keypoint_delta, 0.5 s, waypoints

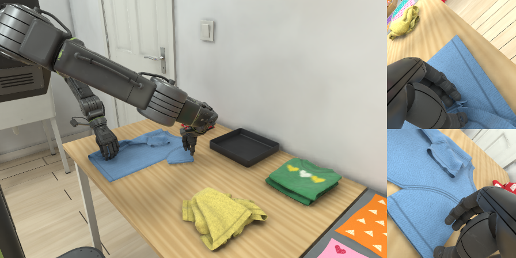R -20 513 920, 0 100 0, -43 0 90, 30, tips 12 18 104, 17 60 105, 3 61 105, -11 61 102, -24 63 92. L -338 533 913, 0 100 0, -68 0 74, 16, tips 13 -24 104, 18 -52 106, 3 -53 105, -10 -52 103, -23 -54 92. Base. Camera 1311, 0 42 91, 100 1 0

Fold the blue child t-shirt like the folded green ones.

R500500500t500500500m500500500r500500500l500500500 L496501504510499489490499511t500493500i500510500m500509500r500510499l500509500 B500500500
